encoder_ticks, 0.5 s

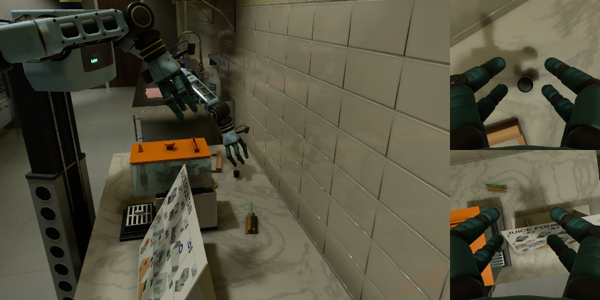R joints 89 79 -80 128 -103 75 -49, 472 -270 1210, 46 8 -88, 18 -98 0, 55, tips 19 -36 131, 19 35 131, -19 36 131, -19 -35 131. L joints 44 42 -79 72 -132 39 -58, 548 260 843, 40 -8 -91, -18 -98 0, 42, tips 18 29 131, 19 -29 131, -19 -30 131, -19 29 131. Torso joints 873. Base. Camera 681 -1058 1423, -14 92 -38, 99 14 -1
3064,2948,1135,3509,882,2905,1488,55,19,-36,131,19,35,131,-19,36,131,-19,-35,131,2547,2526,1154,2863,548,2492,1391,42,18,29,131,19,-29,131,-19,-30,131,-19,29,131,873,0,0,2048

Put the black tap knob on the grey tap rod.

3064,2947,1136,3510,882,2907,1490,54,19,-36,131,19,36,131,-19,35,131,-19,-35,131,2521,2454,1142,2734,551,2425,1359,42,18,29,131,19,-29,131,-19,-30,131,-19,30,131,873,0,0,2048
